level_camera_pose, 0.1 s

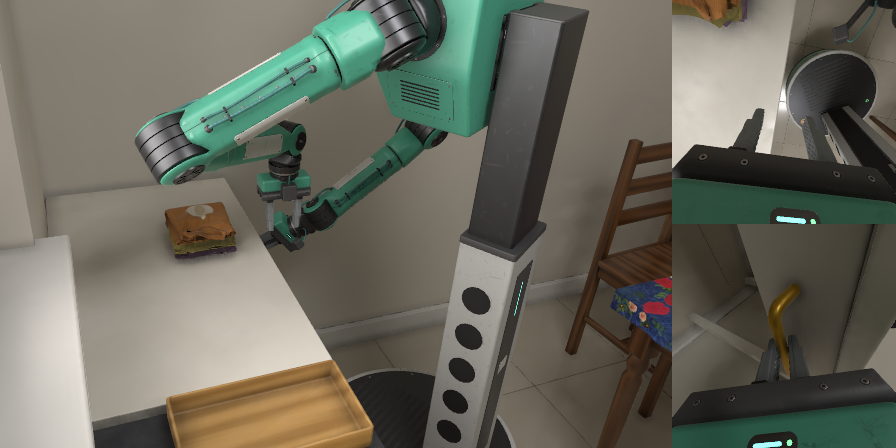R -157 936 1529, -81 58 7, -58 -78 -24, 12. L -74 726 1294, 1 100 -1, 93 0 38, 50. Base. Camera 1633, 3 49 87, 100 -7 0
R461734632419558507442422476012 L482682573501600499593500538050 B500500500

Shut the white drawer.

R461734632419558507442422476008 L481682573 B500500501
